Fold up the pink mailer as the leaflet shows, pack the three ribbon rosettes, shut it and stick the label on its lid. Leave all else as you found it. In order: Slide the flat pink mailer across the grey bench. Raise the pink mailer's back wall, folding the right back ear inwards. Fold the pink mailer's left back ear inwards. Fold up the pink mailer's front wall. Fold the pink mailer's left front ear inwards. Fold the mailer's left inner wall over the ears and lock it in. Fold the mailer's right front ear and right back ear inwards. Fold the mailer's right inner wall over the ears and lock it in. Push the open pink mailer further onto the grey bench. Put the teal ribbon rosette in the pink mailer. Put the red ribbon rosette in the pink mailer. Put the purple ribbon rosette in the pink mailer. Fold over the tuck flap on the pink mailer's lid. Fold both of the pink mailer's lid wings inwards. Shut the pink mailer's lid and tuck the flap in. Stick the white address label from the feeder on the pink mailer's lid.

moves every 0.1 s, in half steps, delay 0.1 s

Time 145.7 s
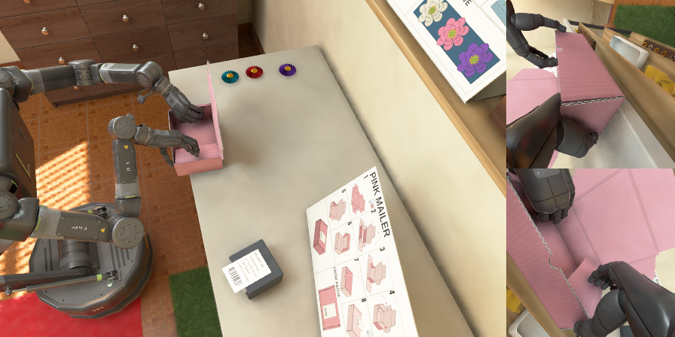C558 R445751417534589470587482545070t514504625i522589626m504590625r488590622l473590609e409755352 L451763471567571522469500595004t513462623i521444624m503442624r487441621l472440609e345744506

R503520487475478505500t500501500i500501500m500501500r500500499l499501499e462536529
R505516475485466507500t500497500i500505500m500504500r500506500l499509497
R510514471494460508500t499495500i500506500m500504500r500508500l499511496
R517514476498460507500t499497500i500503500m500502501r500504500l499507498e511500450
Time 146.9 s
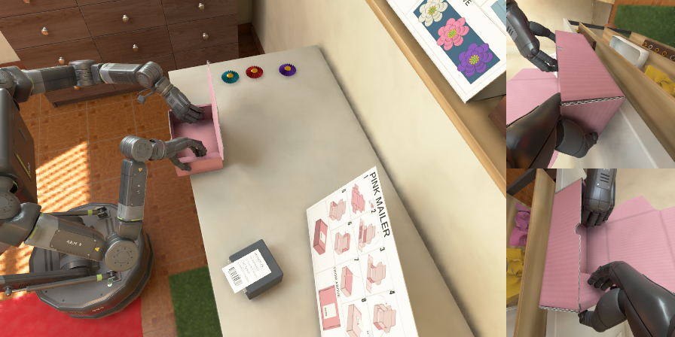C558 R453753413550585482541496591041t516527623i521582626m504585625r488587622l473589609e408757335 L451763470566571522469500595004t513462623i521444624m503442624r487440621l472440609e345745506

R535518502498472501500t499495501i500496500m500493500r500487500l500488500
R537520501497470503500r500490500
R538524499497468503500
R533524499494468502500
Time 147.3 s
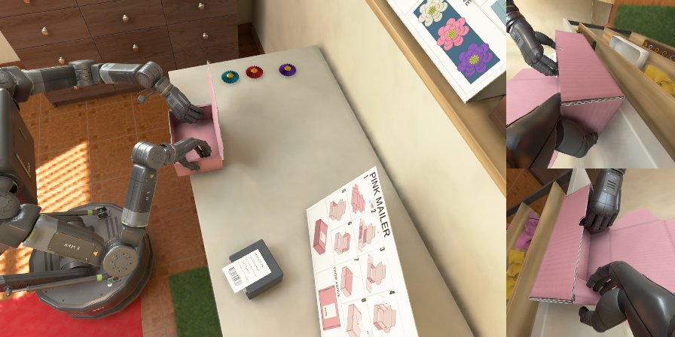C558 R459755415552585492521497598037t515524624i521576625m504577625r488574622l473576609e409755331 L451763470566571522469500595004t513462623i521444624m503442624r487440621l472440609e345745506

R524526501491468502500t500503500i500496500m500496500r500496500l500496500
R520526502488466502500
R517526502488466502500i500495499m500496500l500496500
R516528500484472506500t500503499i500495499m500496500r500497500l500497500
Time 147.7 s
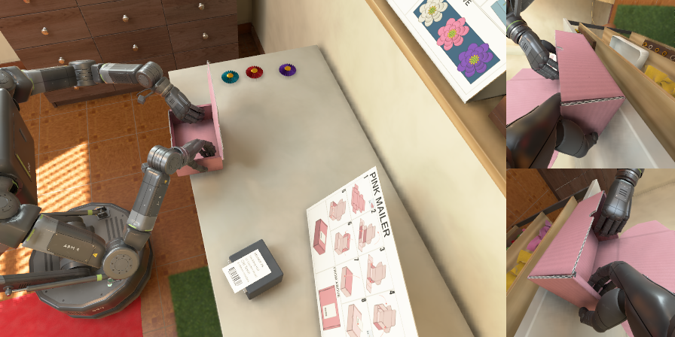C558 R464758416552585500495503600033t515526624i521574625m504573625r488570622l473572609e412751329 L451763470567571522469500595004t513462623i521444624m503442624r487440621l472440609e345745506

R516530500479482509500t500503499r500497500l500497500
R514526499479490509500i500496500
R511518494485496504500t500502500m500498500r500498500l500498500
R508514491491500502500
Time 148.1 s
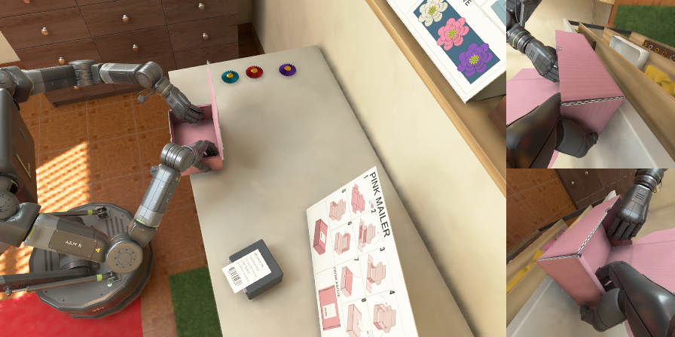C558 R466762416548587496483514598028t515528623i521573625m504570625r488567622l473569609e415747333 L451763470567571522469500595004t513462623i521444624m503442624r487440621l472440609e345745506

hold
R508514491505502503500
R507514486522502505500
R509512485528502506500
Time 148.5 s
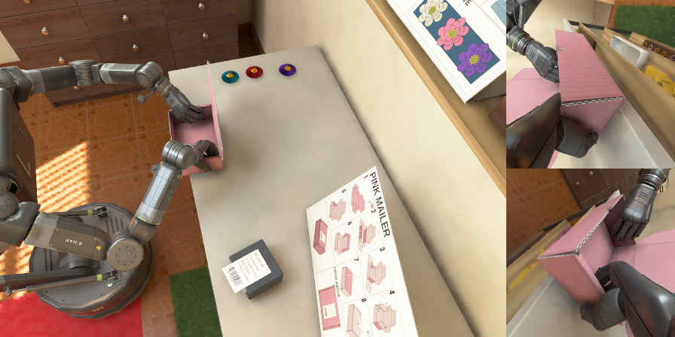C558 R466762416548588496483514597027t515529623i521573625m504570625r488566622l473568609e415747333 L451763470567571522469500595004t513462623i521444624m503442624r487440621l472440609e345745506

Rt500502500i500495500
Rt500503499i500494499r500498499
Rt500505499i500492499m500495499
R506508492508502501500t500506499i500492499l500498500
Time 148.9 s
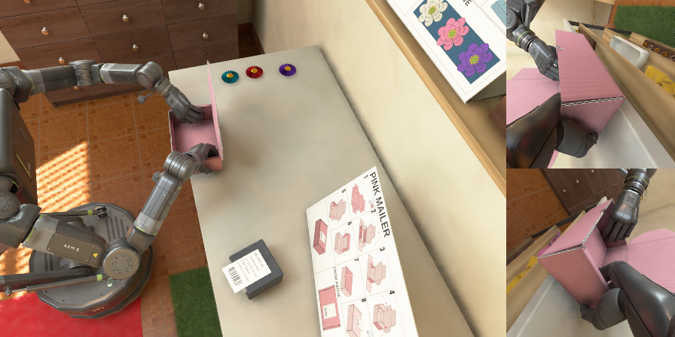C558 R466762415546589507483501598026t516531623i521572625m504571625r488567622l473568609e412751329 L451763470567571521469500595004t513462623i521444624m503442624r487440621l472440609e345745506

R507508489524502504500t501506499i499491499m500495499
R508508488527502504500t501508498i499491498m500495499
R508506491517502502500t501509498i499489498m500493499l500498500
R508506491514502499500t502510497m500492498
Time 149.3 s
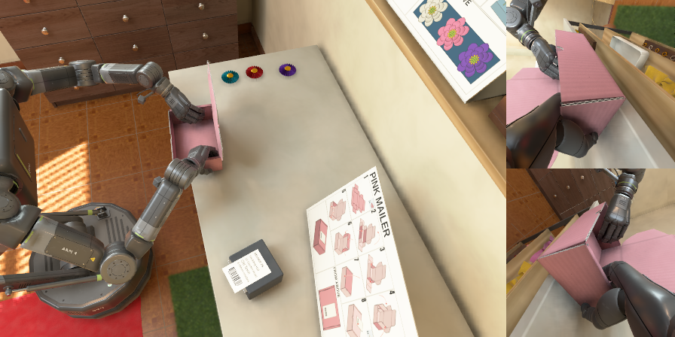C558 R466762415544588518483489598023t515532623i521571626m504570626r488568622l473566609e409754326 L451763470567571521469500595004t513462623i521444624m503442624r487440621l472440609e345745506

R505506491526502497500t502511497i500488498r500496499
R507506489530504496500t502512496i500488497m500491497
Rt503514496i499488497
R508504494i499488497m501491497r500495498
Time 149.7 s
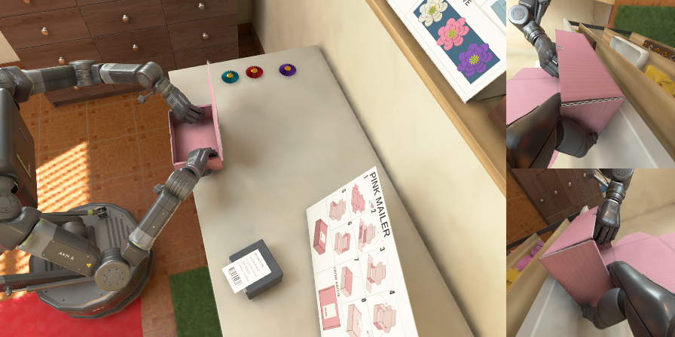C558 R466763415546584530483476595021t514533623i522569626m504569626r487569622l473567610e405758323 L451763470567571521470500595004t513462622i521444624m503442624r487440621l472440609e345745506

Rt503515495m501490497
Rt503516495i499489497l500496499
Rt503517494r501496499
R506504495510502502500t503518494i499489497m500492497
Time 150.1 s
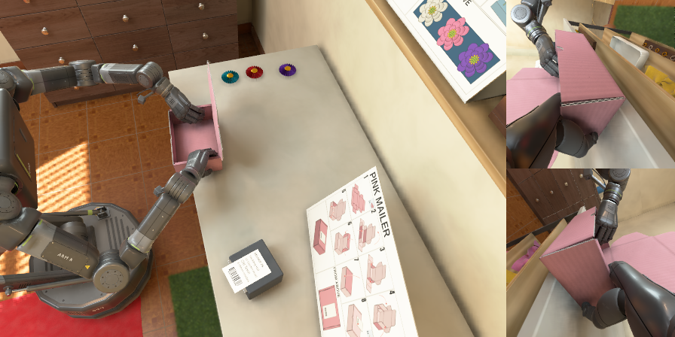C558 R466762414547583531483474595017t515534622i521566625m505566626r487567621l473567609e404758322 L451763470567571521470500595004t513462623i521444624m503442624r487440621l472440609e345745506

R508502494524502504500t504519493m500491497
R506504492529502504500t504520493i500489497r500496499
R506502495523502502500t504521492r500495499
Rt504522491
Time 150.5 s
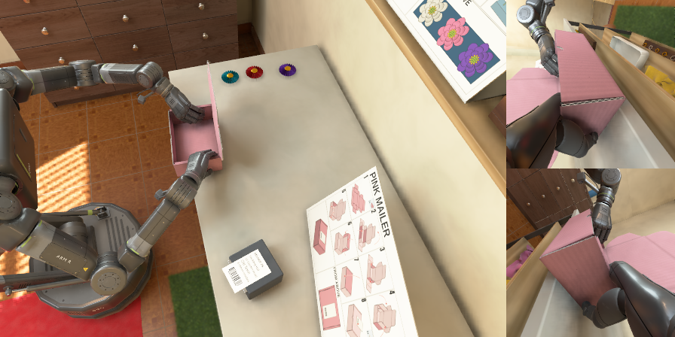C558 R466763414545580541483462591012t515535622i521562625m504564625r488567621l473570609e401761321 L451763470567571521470500595004t513462622i521444624m503442624r487440621l472440609e345745506

Rt505523490
Rt505524490m500493497r500494498
Rt505525490i499492497
Rt506526489i499491497
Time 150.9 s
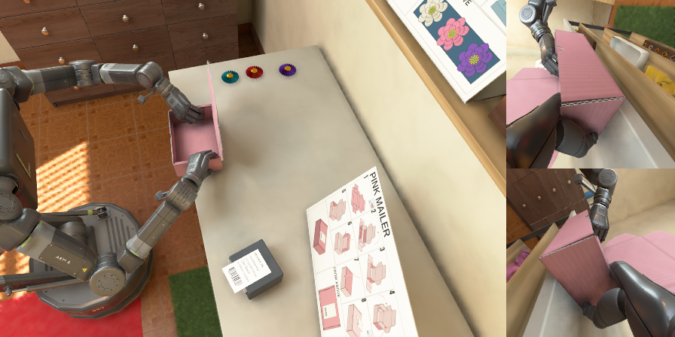C558 R466763414545580541484462591012t515535622i521561624m504563625r488567622l473570609e401761321 L451763470567571521470500595004t513462622i521444624m503442624r487440621l472440609e345745506

R506502498508502501500
Rt504517494i500495498m500495498r500496499l499496500
Rt501503499i500499500m500499500r500499500l500499500
Rt500499500i500501500m500501500r500501500l500501500
Rt500499500i500502500m500502500r500502500l500501500
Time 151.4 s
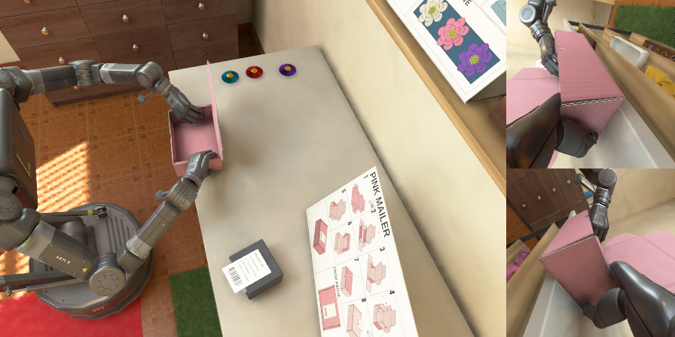C558 R466762414545579541484462591013t514534622i521562625m504564626r487567622l474571610e401761321 L451763470567571521470500595004t513462622i521444624m503442624r487440621l472440609e345745506

Rt500499500i500502500m500502500r500502500l499502500
Rt500498500i500503500m500503500r500503500l499502500
Rt500497500i500504500m500504500r500503500l499504500
Rt500497500r500501500
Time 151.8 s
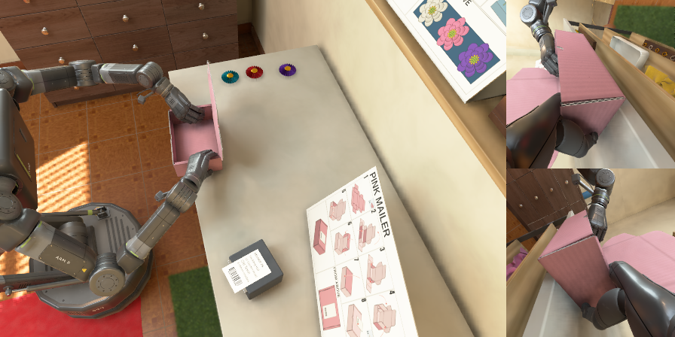C558 R466762414545578542484460590019t514532623i521565625m504567626r487570622l473574609e400762321 L451763470567571521470500595004t513462623i521444624m503442624r487440621l472440609e345745506

Ri500502500r500499500l500501500
Rl500498500
R504504499496500501500
R503504503480498498500
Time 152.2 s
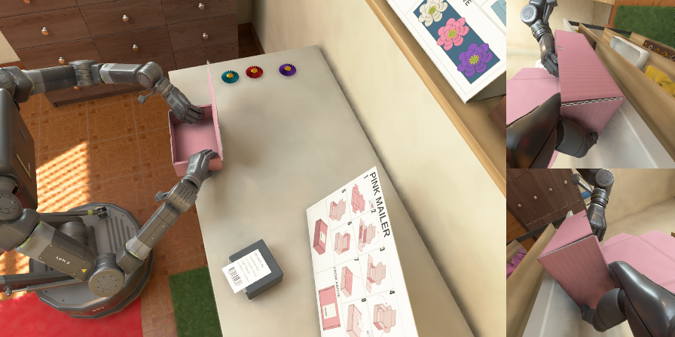C558 R466762414545578543485460590024t514529623i521568625m504569626r487570622l473575609e400762321 L451763470567571521470500595004t513462623i521444624m503442624r487440621l472440609e345745506

R502504506466498497500i500499500
R502504509460500499500
R504506507460500499500t500498501l500499500
R502506509459500497500t501496502i500501501l500498500
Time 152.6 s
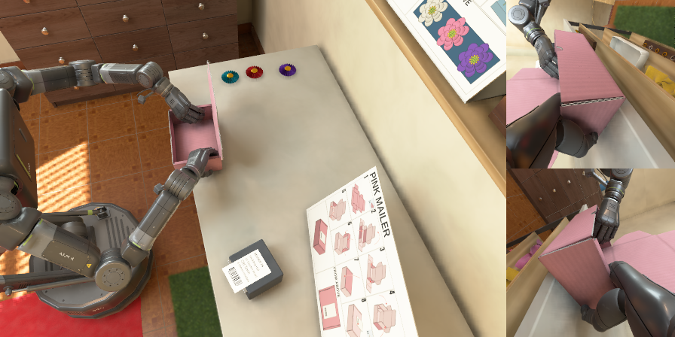C558 R466762415546585525484481597024t514529623i521567625m504569626r487570622l473574610e406757323 L451763470567571521470500595004t513462622i521444624m503442624r487440621l472440609e345745506

R501506507459500497500i500502501
R501504507459500497500t501497501
R502506506465500498500t500504500i500496500m500495500r500495500l499497500
R503508503477500501500t500505500i500494500l499496500
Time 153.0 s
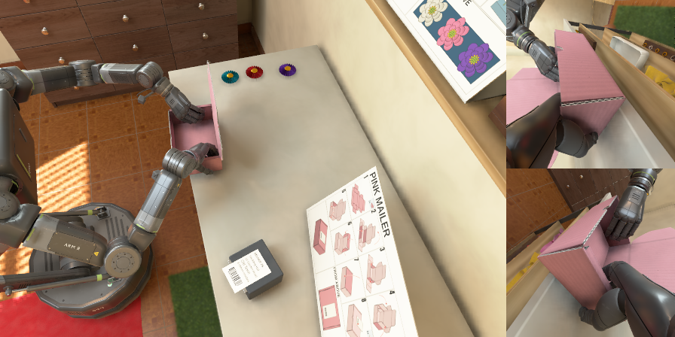C558 R466763416548587498484512598027t515526625i521568626m504568626r487569622l473572610e414748331 L451763470567571521470500595004t513462622i521444624m503442624r487440621l472440609e345745506

R503508497490500500500t500505500m500494500r500494500l500495500
Rt500499500i500494500m500494500r500494500l500495500
R503508495504500502500i500494500m500494500r500494500l500494500
R505508493519500505500i500499500m500494500r500494500l500494500
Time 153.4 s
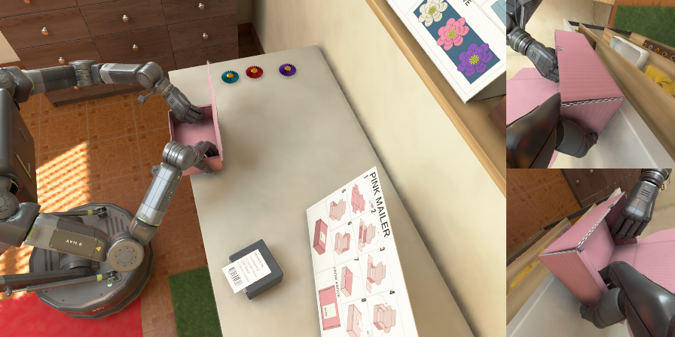C558 R466762415549587494484516597018t515529624i521563626m504562626r487562622l473566610e415747332 L451763470567571521470500595004t513462622i521444624m503442624r487440621l472440609e345745506

R505508491528500506500t500503499i500496499m500498499r500494500l500493500
R505506491521500503500t501517495i500490496m500496497l500493500
Rt503529490i499484494m500492496r501495498
Rt504531486i499481492m500490495r501492497
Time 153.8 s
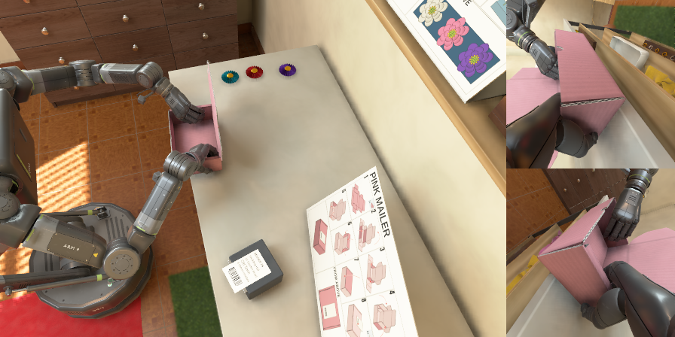C558 R466763415546588506483502599010t515534623i521559625m504559625r487558623l473557610e412750328 L451763470567571521470500595004t513462622i521444624m503442624r487440621l472440609e345745506

R505504496507500502500t504528487
R503504497522500505500t504526488m500492497l500497499
R503504495529500504500i500486494r501493497
R503504495523502502500m501493497l500496499
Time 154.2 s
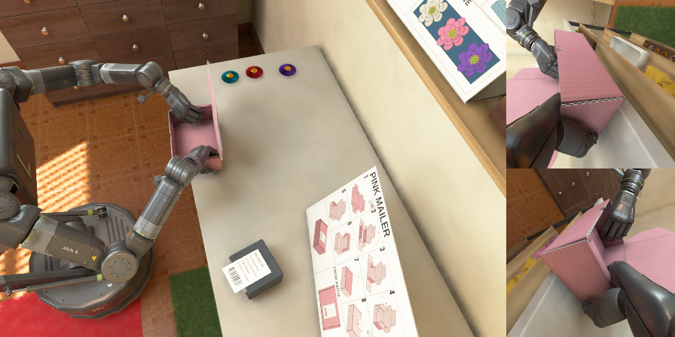C558 R466763414545588516483491598004t515537622i521555624m503556624r487557622l472558610e410753325 L451763470567571521470500595004t513462622i521444624m503442624r487440621l472440609e345745506

R505502496516502500500i499487495
R503502497523502497500
R503504495530504496500
R505504496523504497500i499488495l501492498
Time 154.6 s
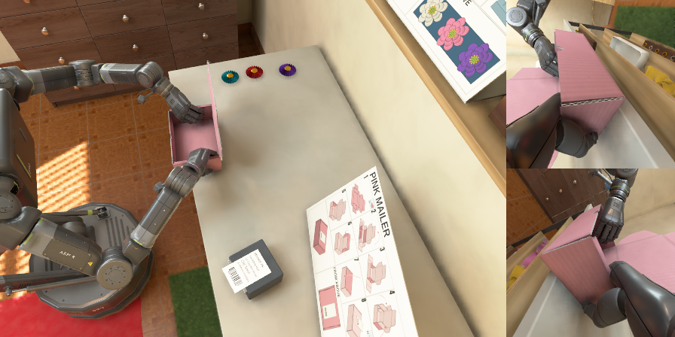C558 R466763414545585526482480596004t514536623i520554624m504556625r487557623l472560611e407755323 L451763470567571521470500595004t513462622i521444624m503442624r487440621l472440609e345745506

Ri500489495m500494497r501491496
Ri500490495l501490497
Rt505528487
R506502498506504495500
R503504497507506484500i499490496
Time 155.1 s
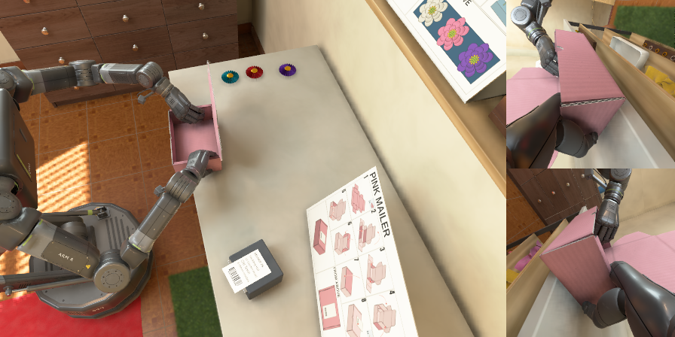C558 R466763414545584530483476595004t514536623i521554624m504556625r487558623l472561611e405757322 L451763470567571521470500595004t513461622i521444624m503441624r487440621l472440609e345745506

R502506499507510468500
R500512500498510463500
R500524503485508463500
R501536504474506465500i499491496e488520520
